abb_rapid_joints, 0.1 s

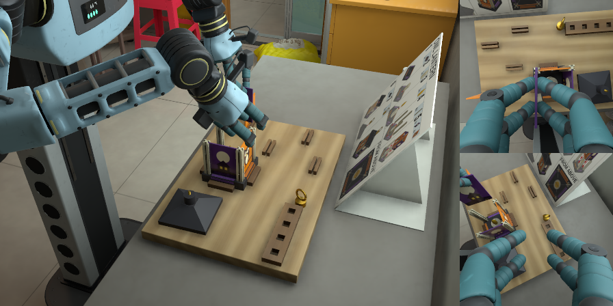R joints 64 62 -63 114 -89 66 -108, 486 -150 283, 23 50 -83, 91 -42 0, 25, tips 19 -20 131, 19 21 131, -19 23 131, -19 -23 131. L joints 77 32 -87 127 -121 93 -3, 395 46 234, 33 -3 -94, -9 -100 0, 0, tips 19 6 130, 19 -7 131, -19 -7 131, -19 7 131. Torso joints 757. Base. Camera 736 -826 798, -30 72 -62, 93 36 -3
T_ROB_R: MoveAbsJ [64.3,62.2,-63.4,114.1,-89.4,65.9,-108.0], vmax, fine, tool0;
T_ROB_R: g_MoveTo 25.0;
T_ROB_R: Set_thumb [18.6,-20.3,131.2];
T_ROB_R: Set_index [18.6,20.9,131.2];
T_ROB_R: Set_middle [-18.6,22.6,131.2];
T_ROB_R: Set_ring [-18.6,-22.5,131.3];
T_ROB_L: MoveAbsJ [76.6,32.3,-86.8,126.6,-120.9,92.9,-2.6], vmax, fine, tool0;
T_ROB_L: g_MoveTo 0.0;
T_ROB_L: Set_thumb [18.6,6.3,130.5];
T_ROB_L: Set_index [18.6,-6.7,130.8];
T_ROB_L: Set_middle [-18.6,-6.6,130.7];
T_ROB_L: Set_ring [-18.6,6.5,130.5];
Set_torso [756.6];
Set_base [0.0,0.0,0.0];

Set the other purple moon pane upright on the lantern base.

T_ROB_R: Set_thumb [18.6,-20.4,131.2];
T_ROB_R: Set_index [18.6,20.5,131.5];
T_ROB_R: Set_middle [-18.6,23.1,131.0];
T_ROB_R: Set_ring [-18.6,-22.5,131.4];
T_ROB_L: MoveAbsJ [75.7,29.4,-87.7,125.6,-122.5,95.3,4.1], vmax, fine, tool0;
T_ROB_L: Set_thumb [18.6,-9.8,122.0];
T_ROB_L: Set_index [18.6,17.6,116.1];
T_ROB_L: Set_middle [-18.6,17.5,116.1];
T_ROB_L: Set_ring [-18.6,-15.7,117.1];
Set_base [0.1,-0.1,0.0];
